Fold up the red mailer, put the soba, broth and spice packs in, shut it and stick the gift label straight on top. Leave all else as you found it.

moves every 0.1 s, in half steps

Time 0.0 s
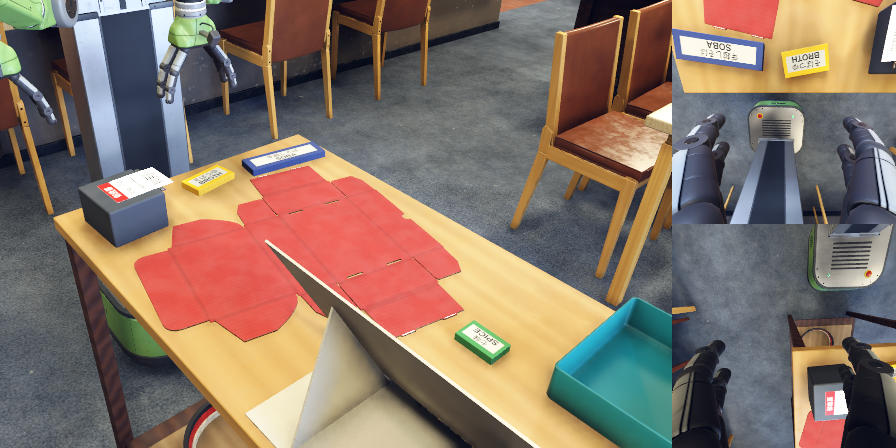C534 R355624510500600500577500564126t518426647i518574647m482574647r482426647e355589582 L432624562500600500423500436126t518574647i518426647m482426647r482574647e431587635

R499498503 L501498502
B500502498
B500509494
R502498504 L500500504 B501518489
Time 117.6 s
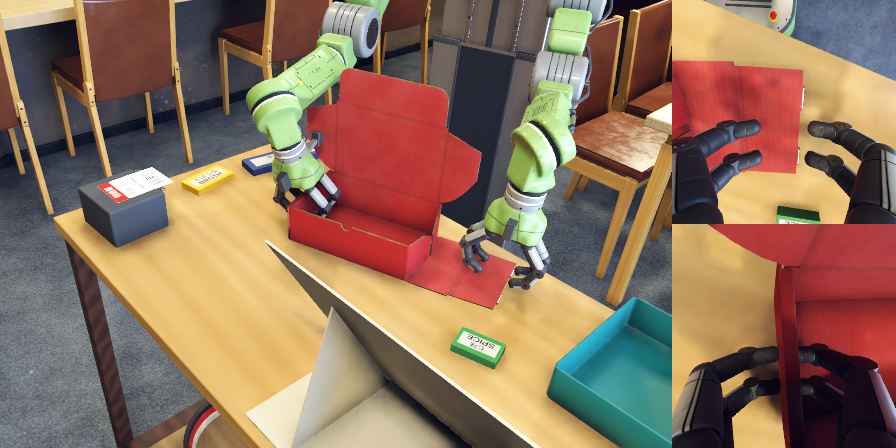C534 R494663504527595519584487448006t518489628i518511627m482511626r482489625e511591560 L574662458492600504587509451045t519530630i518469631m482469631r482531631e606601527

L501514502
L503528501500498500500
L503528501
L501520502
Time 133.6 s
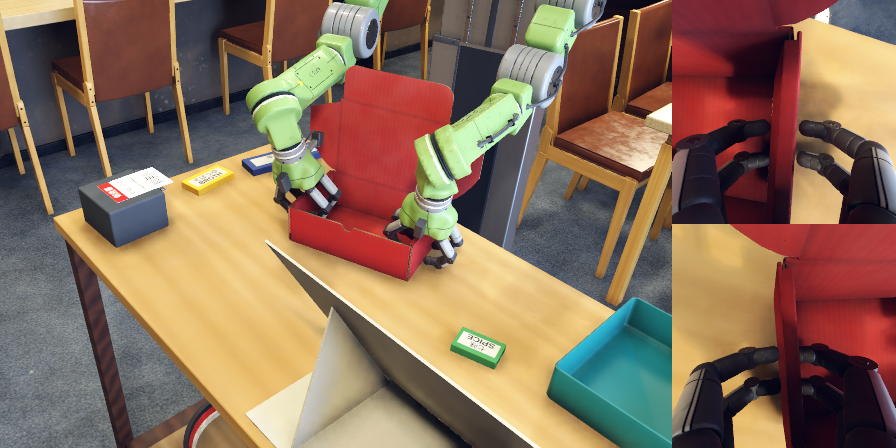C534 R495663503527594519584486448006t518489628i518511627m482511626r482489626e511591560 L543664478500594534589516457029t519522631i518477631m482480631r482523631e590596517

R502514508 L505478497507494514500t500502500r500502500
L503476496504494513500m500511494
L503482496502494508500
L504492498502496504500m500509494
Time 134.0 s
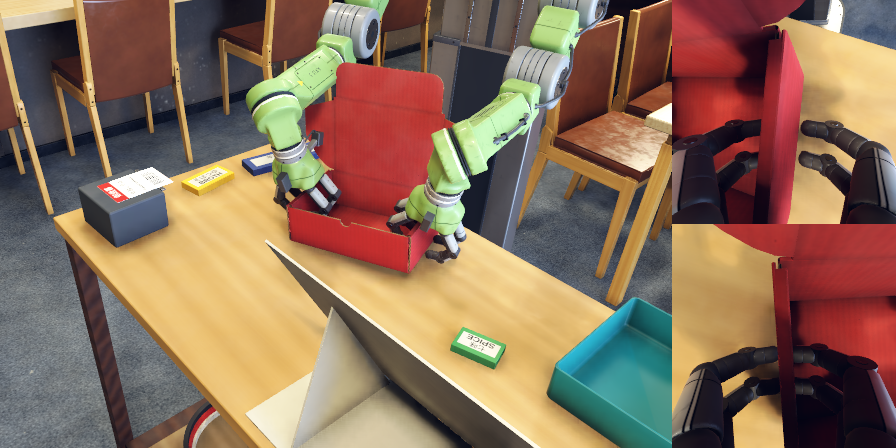C534 R495663503527594519585486449005t518489629i518510627m482511626r482489626e511591560 L543661478492593537588524460032t519524631i518476631m482480631r482524631e592597518

Lm500508494
hold
Lt500496500i500504500m500506497r500497500
Lt500494500i500506500m500502500r500495500
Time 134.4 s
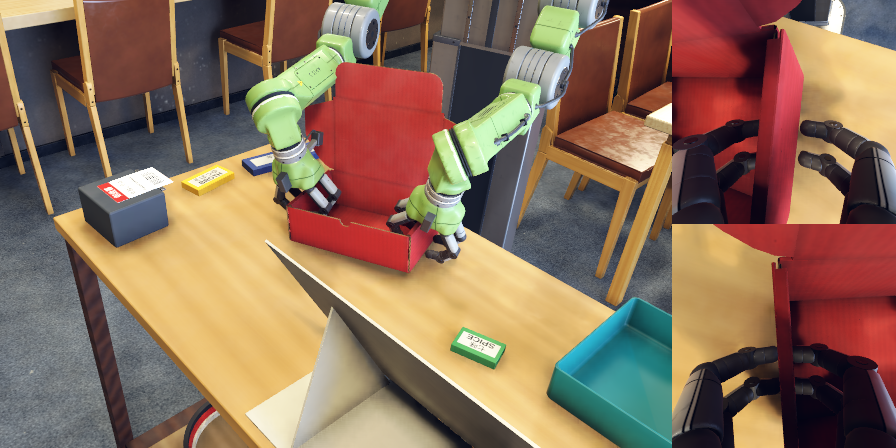C534 R495663503527594519585486449005t518489629i518510627m482511626r482489626e511591560 L543661478491592537588524460028t519522631i518477631m482479630r482523631e592596518

L505500496i500506499m500501500r500495500
L505502497500500500500t500497500i500506500m500501500r500495500
L507504496499500498500t500498500i500501499r500495500
L507504496496500497500t500498500m500502499r500495500
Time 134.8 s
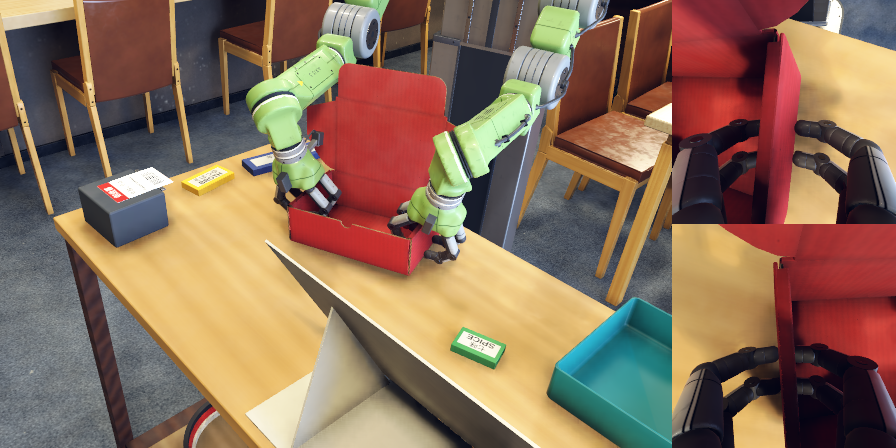C534 R495663503527594519585486449005t518489628i518511627m482511626r482489626e511591560 L544662477493593537589523460023t519517631i518479632m482476632r482517631e592596517

L507504496496500497500t500497500r500495500
L508502498498502496500t500497500r500495500
L506502499498502496500i500502498m500503498r500494499
L504500498496502497500t500497499m500503498r500500499
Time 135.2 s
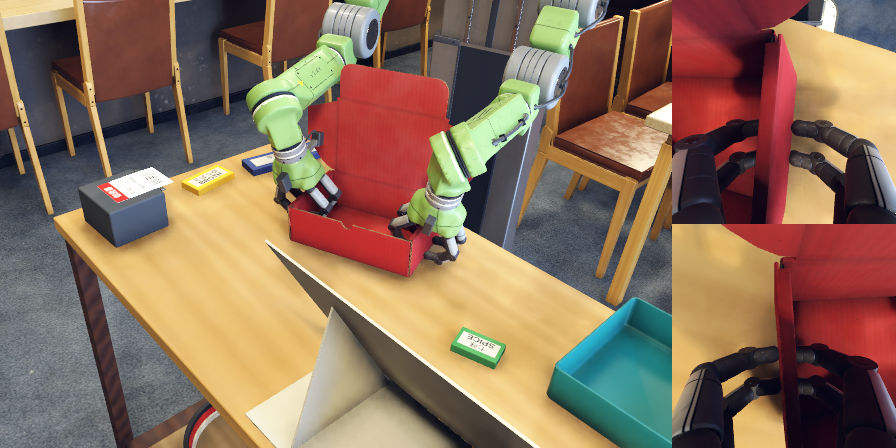C534 R495663503527594519585486449005t518489628i518511627m482511627r482489626e511591560 L545662477496594535589520459022t519514631i518476632m482474632r482513631e592596518

L504500498496500497500i500502498m500503498r500501499
L502500499498500496500t500498500i500502499m500502498
Li500502499
L502498499t500502500i500502499m500502499
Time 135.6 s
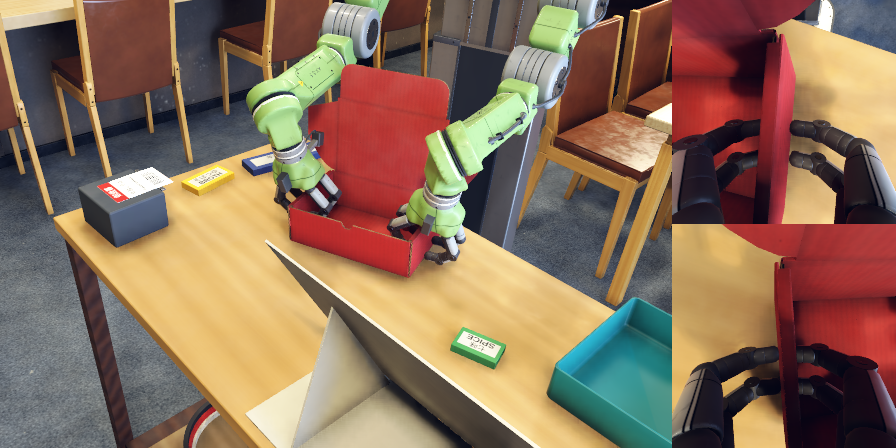C534 R495663503527594519585486449005t518489628i518511627m482511627r482489626e511591560 L545663477498594534589517458021t519512631i518475632m482473632r482514631e592596518

Lt500498497i500511495m500511495r500491496
Lt500492494i500520490m500520490r500483490
L498498501t500488491i500526485m500526485r500479485
L496498502t499489493i500523487m500524487r500480486
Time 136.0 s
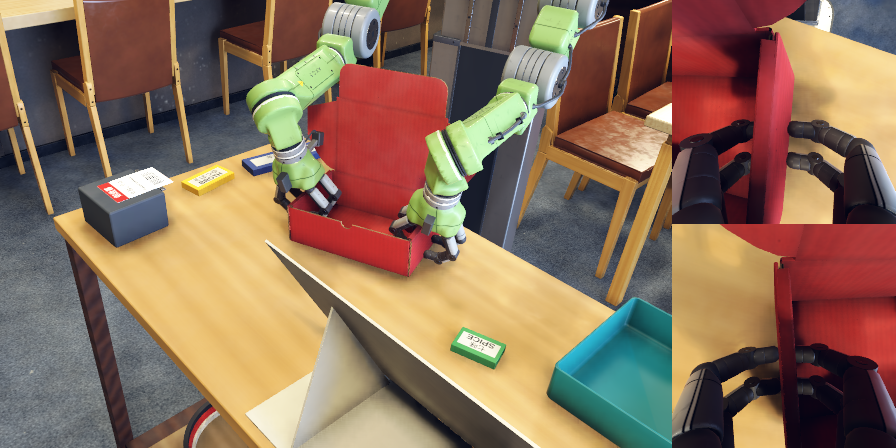C534 R494663503527595519585487449005t518489629i518511627m482511627r482489626e511591560 L545663477498594534589517458006t519509627i518486627m482486625r482509627e592596518

L494498501i500517491m500516492
Lt500491496i500513495m500512495r500482490
L493498504
Li500513494m500513493r500482489
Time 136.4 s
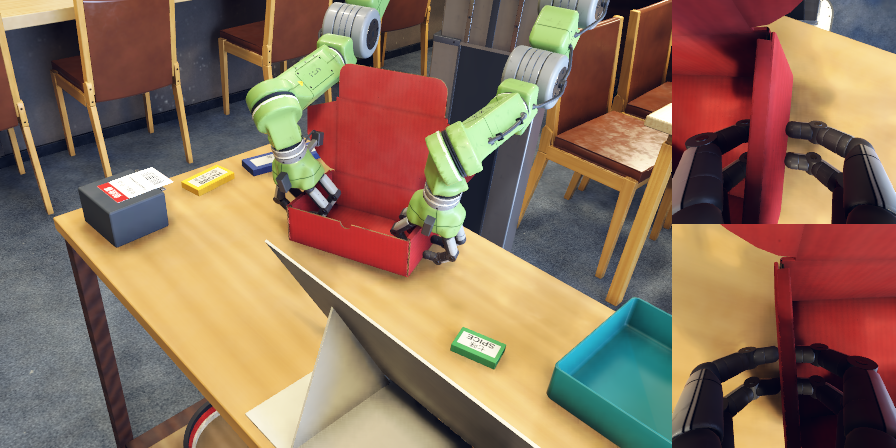C534 R494663503527594519585487448005t518489629i518511627m482511627r482489626e511591560 L545663476498594534589517458006t519508628i518486628m482486627r482508628e591596517

Lt500491494
hold
Lt500493496i500510495m500510495r500485491
L493502504t500498498i500504498m500504498r500495497
L493506504t500501500i500500501m500499500r500500501
Lt500501500i500499500r500501500
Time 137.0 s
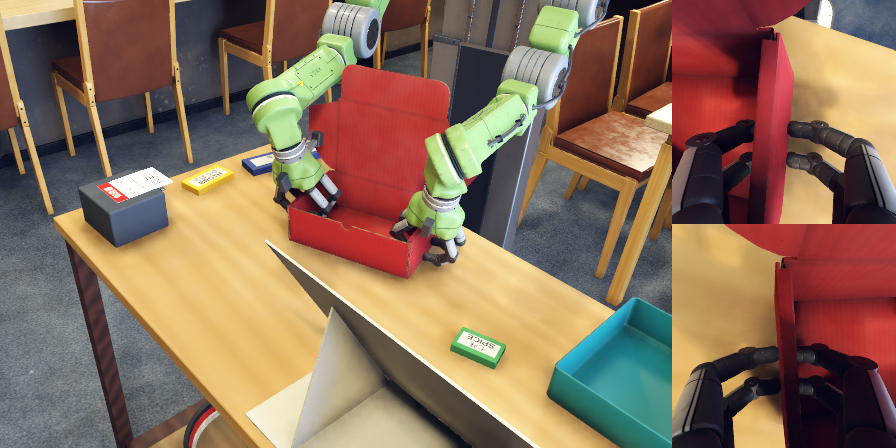C534 R495663503527594519585487448005t518489628i518511627m482511627r482489626e511591560 L545664477498594534589517458008t519510628i518486629m482485627r482510629e591596517

Lt500501500i500498500m500498500r500501500
L495492504503500505500t500502499i500497499m500497500r500501499
L496486502504498509500m500498500r500501499
L496484502504496509500i500499500m500500499
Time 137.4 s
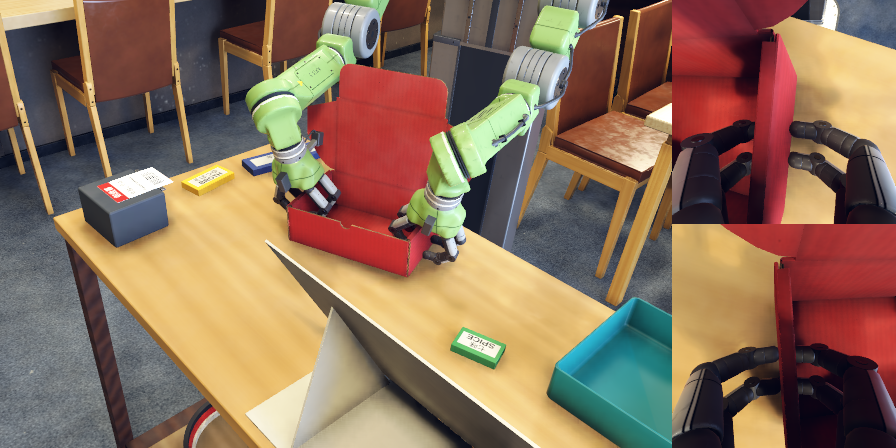C534 R494663503527594519585486448005t518489628i518511627m482511627r482489626e511591560 L544662477494593536589522459013t519512628i518483628m482483627r482513629e592596517

L496484502504498507500i500502500m500502500r500500499
Lm500504500
hold
Lr500498499
Lt500499500
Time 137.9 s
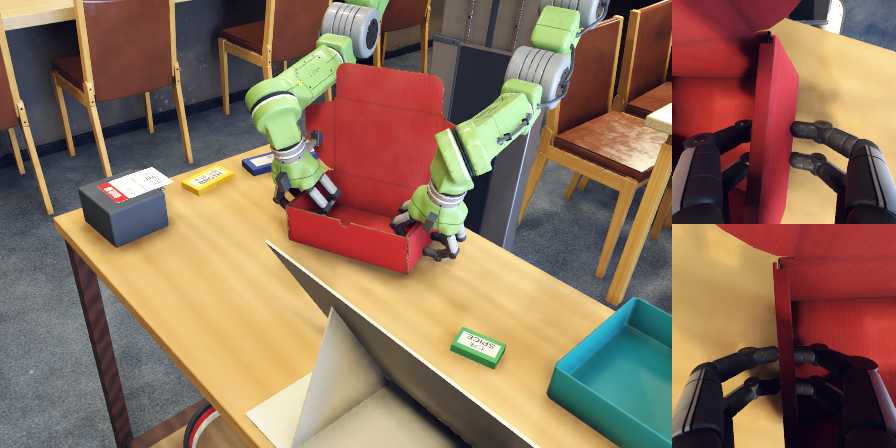C534 R494663504527594519585486449005t518489629i518510627m482511626r482489626e511591560 L544660477491593537588524460011t519513628i518485628m482486627r482514629e593596517

Lt500503503i500500502m500499503r500502501
Li500502503m500496504r500502502
Lm500497503
Li500504501
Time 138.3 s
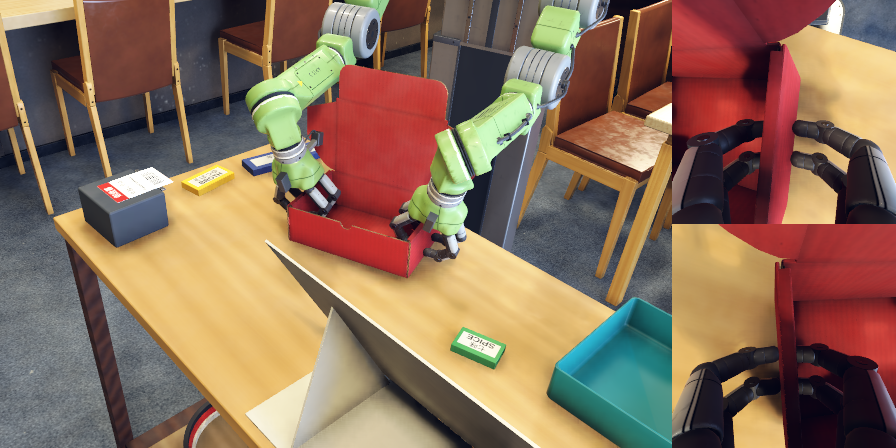C534 R494663503527594519585486448005t518489628i518511627m482511627r482489626e511591560 L544660477491593537588524460013t519515631i518486631m482484631r482515631e593596517

Li500505500m500499500
Li500506500
Li500506500
Lt500494497i500508495m500509496r500491496
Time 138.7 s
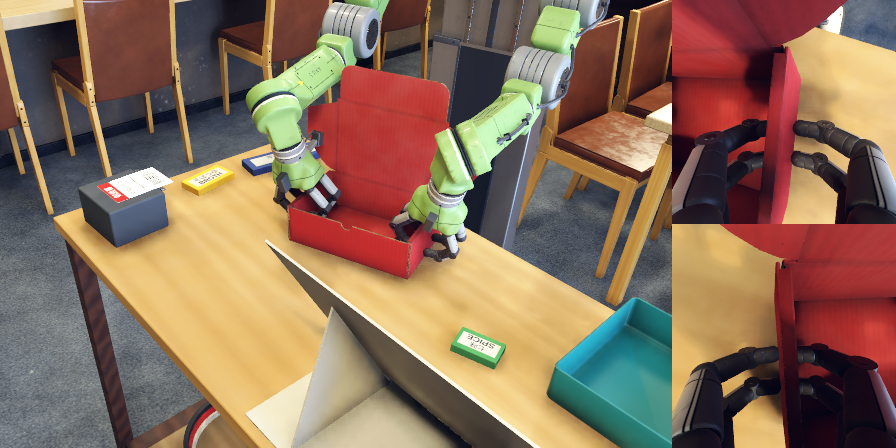C534 R494663503527594519584487448005t518489628i518511627m482511627r482489626e511591560 L544660477491593537588524460009t519516631i518491632m482483631r482516631e593596517

Lt500488493i500515488m500517490r500483490
Lt500485491i500521483m500522486r500477485
L498498501501500502500i500521483m500516490r500479486
hold
L498498501500500500500
